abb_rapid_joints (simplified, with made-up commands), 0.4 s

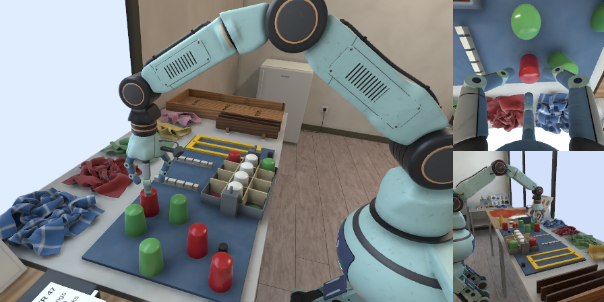R joints -5 42 74 -1 56 -52, 588 50 909, -1 0 -100, 54 84 -1, 53, tips 0 -34 146, 30 17 147, -29 18 146. Torso joints 271. Base. Camera 265 562 1331, 20 -86 -47, -96 -26 8
MoveAbsJ [-4.7,42.2,74.2,-0.8,56.0,-52.3], v10, fine, tool0;
g_MoveTo 52.7;
Set_thumb [0.0,-34.3,146.4];
Set_index [29.9,17.3,146.7];
Set_middle [-29.5,17.5,146.4];
Set_torso [270.7];
Set_base [0.0,0.0,0.0];

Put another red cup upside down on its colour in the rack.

MoveAbsJ [-4.8,42.7,74.0,-0.8,55.4,-51.6], v20, fine, tool0;
g_MoveTo 53.3;
Set_thumb [0.0,-33.9,146.4];
Set_index [30.3,16.9,146.6];
Set_base [0.0,-0.2,0.0];
